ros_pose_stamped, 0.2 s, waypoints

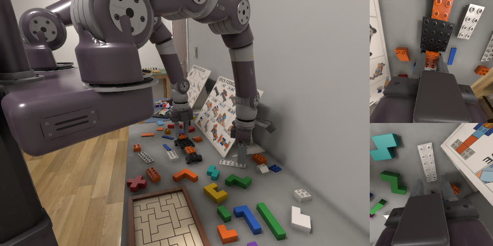R 493 -221 42, -1 0 -100, 92 39 -1, 45. L 469 66 60, -1 0 -100, -88 47 0, 31. Base. Camera -133 -529 447, 67 64 -37, 68 -73 -3
right_pose: {position: {x: 0.4934, y: -0.2210, z: 0.0420}, orientation: {x: -0.551, y: -0.835, z: 0.000, w: 0.004}}
right_gripper: {position: 0.0447}
left_pose: {position: {x: 0.4691, y: 0.0657, z: 0.0595}, orientation: {x: 0.513, y: -0.858, z: -0.001, w: 0.003}}
left_gripper: {position: 0.0307}
base: {forward: 0.0000, left: 0.0000, turn_left: 0.000}

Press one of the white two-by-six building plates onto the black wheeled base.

right_pose: {position: {x: 0.4932, y: -0.2201, z: 0.0418}, orientation: {x: -0.551, y: -0.835, z: 0.000, w: 0.004}}
left_pose: {position: {x: 0.4692, y: 0.0663, z: 0.0592}, orientation: {x: 0.513, y: -0.858, z: -0.002, w: 0.003}}
left_gripper: {position: 0.0000}
